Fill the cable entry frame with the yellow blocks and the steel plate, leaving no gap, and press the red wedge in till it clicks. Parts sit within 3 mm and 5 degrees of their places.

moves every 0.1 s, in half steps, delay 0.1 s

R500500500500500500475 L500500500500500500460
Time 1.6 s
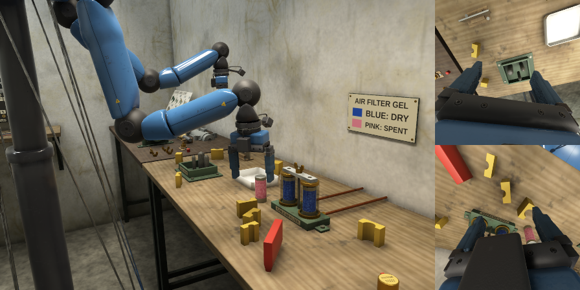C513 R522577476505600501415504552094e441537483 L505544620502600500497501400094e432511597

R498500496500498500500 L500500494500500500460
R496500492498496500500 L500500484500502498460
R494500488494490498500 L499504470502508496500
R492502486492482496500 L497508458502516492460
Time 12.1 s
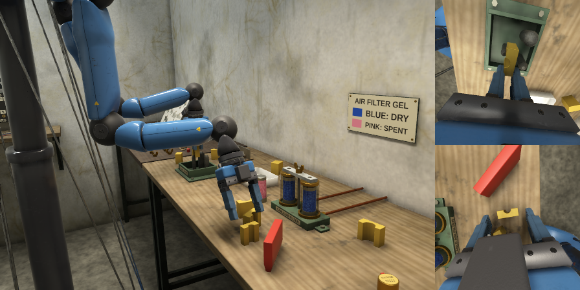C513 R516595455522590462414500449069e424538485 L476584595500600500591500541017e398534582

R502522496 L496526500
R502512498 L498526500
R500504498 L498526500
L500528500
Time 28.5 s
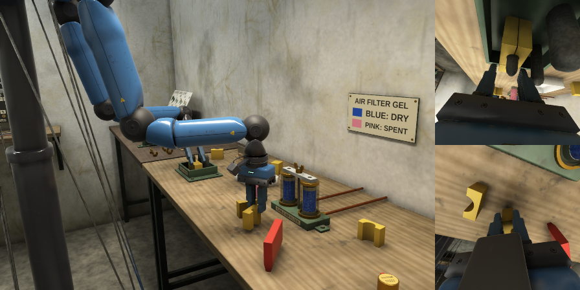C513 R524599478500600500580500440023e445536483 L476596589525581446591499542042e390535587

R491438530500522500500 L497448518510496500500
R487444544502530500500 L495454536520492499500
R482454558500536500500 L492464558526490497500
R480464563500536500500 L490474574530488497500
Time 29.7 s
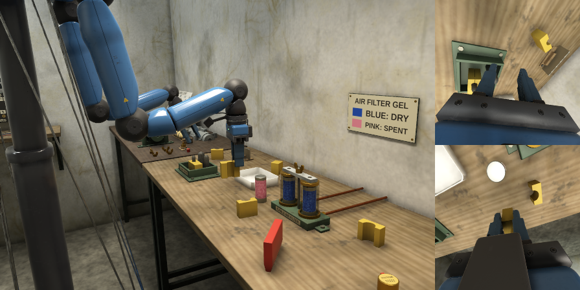C513 R513577516500600500517500401023e440537490 L470580633539592507577463552042e381537585

R480492573500536500500 L488500582530488493500
R480492573502536500500 L488500574526488493500
R478494571502538500500 L490500560522492493500
R478496571500538500500 L493500548516494494500
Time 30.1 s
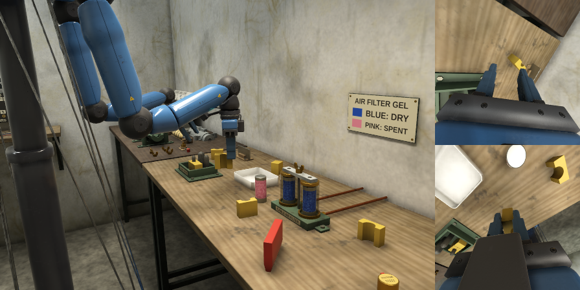C513 R508576533500600499489499401023e441536494 L467580650543586529570448549042e379537584

R478496573500536500500 L495500534510496496500
R478496573502536500500 L495500520
R478496573502538500500 L498500510
R478498573502538500500
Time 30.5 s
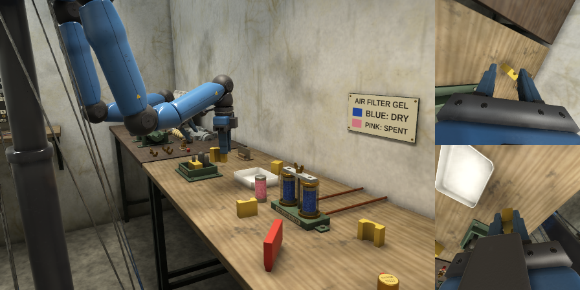C513 R503575551500600499458499409023e444535501 L466581657544583535568444547042e379537585

R480500573500536500500
R478500571500536500500
R478498571502538500500
R478500573502538500500
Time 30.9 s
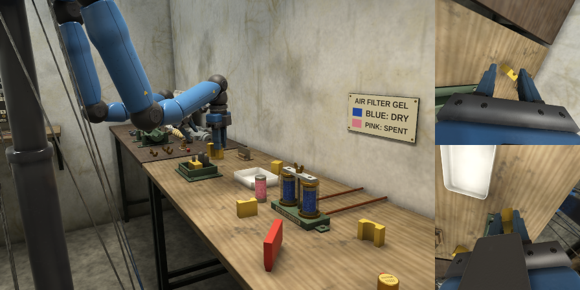C513 R499575565500600499437499422023e446533507 L466581657544583535568444547042e379537585

R478502573502536500500
R478502571500536500500
R480504569500534500500
R482504566502532500500
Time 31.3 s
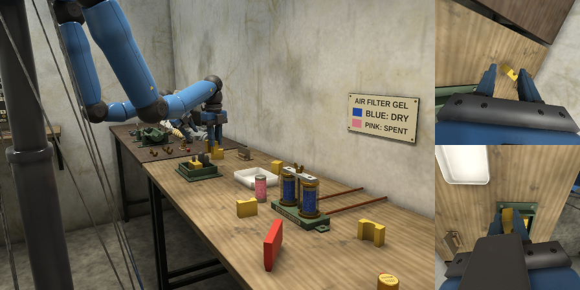C513 R494576582500600499418500443023e448529516 L466581657544583535568444547042e379537585

R482506560502526500500
R485510552502518500500
R489522532502510500500
R496532512
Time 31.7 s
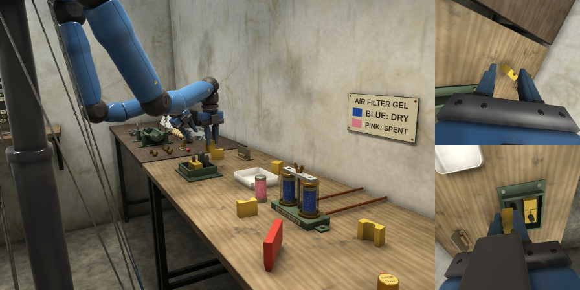C513 R491579594500600500409500458023e450525525 L466581657544583535568444547042e379537585

R500530502
R500520500500500500500
hold
hold
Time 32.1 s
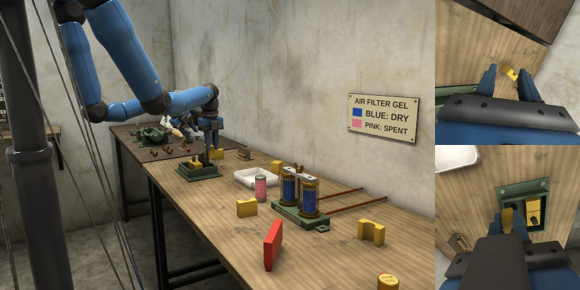C513 R491584595500600500409500459023e450524526 L466581657544583535568444547042e379537585

R500500500
hold
hold
R496508498
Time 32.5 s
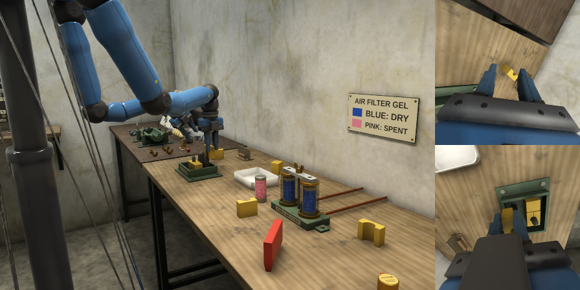C513 R491585595500600500409500459023e450524526 L466581657544583535568444547042e379537585

R492518498
R494524498502498502500
R498526498
R498528498500500500500
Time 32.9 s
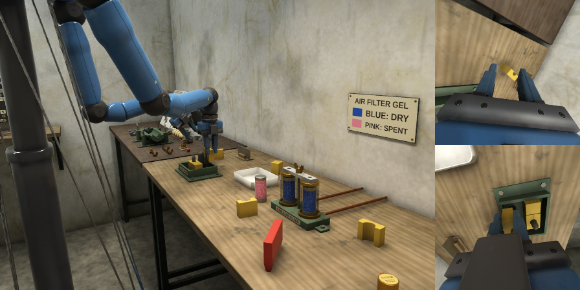C513 R490589594499600500409499458023e449525526 L466581657544583535568444547042e379537585

R498528500
R500528500
R500528500
R500526500
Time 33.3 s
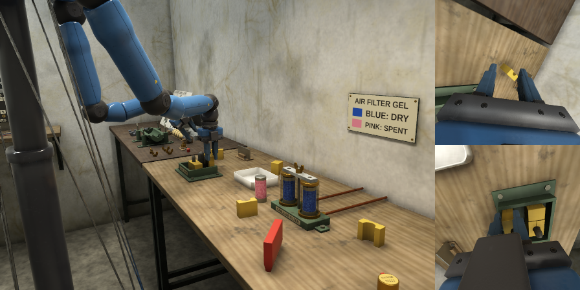C513 R490595594499600500409499458023e450524526 L466581657544583535568444547042e379537585

R500522500
R500520500
R500516500
R500508500
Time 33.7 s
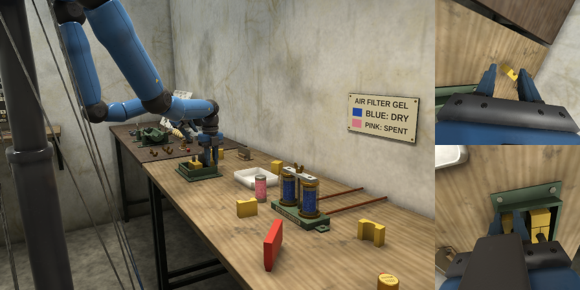C513 R490601594499600500409499458023e450523527 L466581657544583535568444547042e379537585

hold
hold
hold
R500504500500500500510
R500504500500500500508
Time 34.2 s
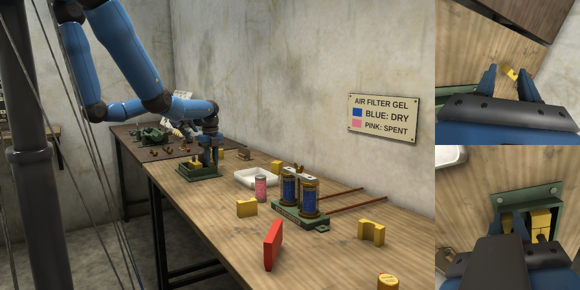C513 R490601594500600500409500458023e451523528 L466581657544583535568444547042e379537585

hold
hold
hold
hold
